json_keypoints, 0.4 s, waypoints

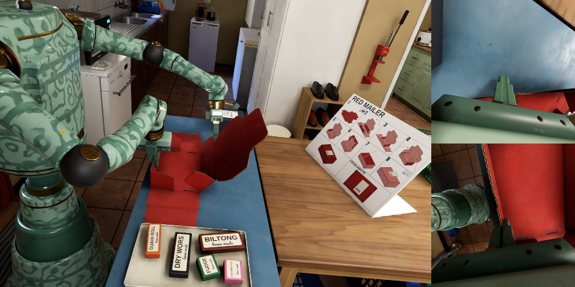R 399 -52 56, 2 17 -99, 100 1 2, 3. L 615 197 35, 9 -35 -93, 0 -94 35, 0. Base. Camera 522 -878 628, 8 86 -50, 99 -2 12
{"right": {"points": [396.8, -71.5, 174.5, 387.6, -51.8, 56.0, 410.3, -51.6, 56.4]}, "left": {"points": [603.4, 239.3, 146.5, 614.6, 187.8, 38.3, 614.6, 206.5, 31.2]}, "base": [0.0, 0.0, 0.000]}

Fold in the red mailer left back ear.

{"right": {"points": [397.4, -71.0, 165.3, 389.4, -51.7, 46.7, 409.4, -51.4, 47.1]}, "left": {"points": [586.2, 233.4, 142.7, 597.7, 174.7, 38.2, 597.8, 192.8, 29.9]}, "base": [0.1, 0.1, 0.000]}
